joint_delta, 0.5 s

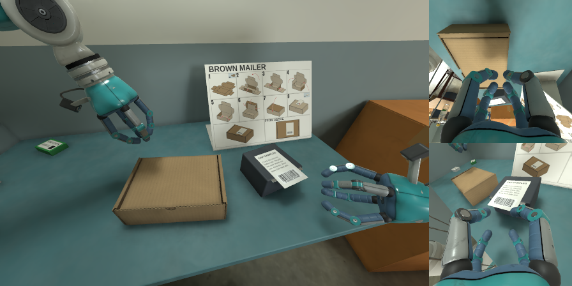R joints 54 76 -130 117 -97 -50 -59, 295 -285 872, 60 71 -37, 17 -57 -80, 49, tips 0 -31 123, 31 0 123, 0 31 123, -31 0 123. L joints 77 44 -86 95 93 -58 -80, 461 104 945, -1 -30 -95, 79 58 -19, 18, tips 0 16 123, 15 0 123, 0 -16 123, -15 0 123. Torso joints 530. Base. Head -10 38. Camera 161 -15 1136, 77 -14 -62, -17 -98 0

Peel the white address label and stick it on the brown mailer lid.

R481467566478532542494491t500504500i496500500m500494500r505500500 L501501500502500500501499t500500500i500500500m500500500r500500500 B500500500
